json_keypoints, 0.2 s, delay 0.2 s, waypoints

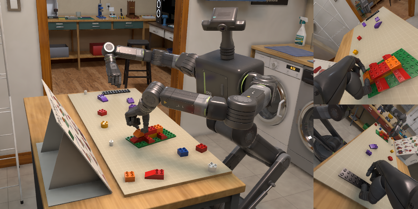R 307 -576 45, 0 0 -100, 18 98 0, 14, tips 18 26 106, 17 67 107, 6 43 74, -10 40 66, -21 39 60. L 517 4 59, -3 -2 -100, -9 100 -1, 10, tips 17 -29 107, 18 -64 108, 7 -45 63, -10 -43 56, -22 -42 51. Base. Camera 1183 1042 642, -55 -76 -35, -82 57 4
{"right": {"points": [307.2, -575.1, 164.7, 304.2, -592.4, 44.7, 310.1, -558.8, 44.6], "thumb": [17.5, 26.2, 106.2], "index": [17.4, 67.0, 107.1], "middle": [6.2, 43.5, 73.8], "ring": [-9.7, 40.5, 65.8], "little": [-21.5, 39.3, 59.7]}, "left": {"points": [520.0, 5.4, 178.7, 515.5, 18.8, 58.5, 518.1, -11.6, 59.0], "thumb": [17.3, -28.7, 107.1], "index": [18.2, -63.6, 108.4], "middle": [6.6, -44.8, 63.2], "ring": [-10.1, -43.2, 55.7], "little": [-22.2, -42.2, 50.6]}, "base": [0.0, 0.0, 0.000]}

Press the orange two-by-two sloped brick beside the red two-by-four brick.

{"right": {"points": [307.2, -576.6, 164.1, 304.0, -593.2, 44.1, 310.0, -559.5, 44.2], "thumb": [17.5, 26.1, 106.2], "index": [17.4, 66.9, 107.0], "middle": [6.2, 43.9, 73.6], "ring": [-9.7, 40.5, 65.4], "little": [-21.1, 39.3, 59.4]}, "left": {"points": [517.6, 4.2, 177.7, 513.6, 12.4, 57.6, 515.3, -7.5, 57.8], "thumb": [18.2, -37.7, 103.1], "index": [19.5, -54.6, 104.3], "middle": [6.6, -44.9, 63.8], "ring": [-10.2, -43.3, 55.3], "little": [-21.9, -42.3, 50.7]}, "base": [0.1, 0.1, 0.001]}
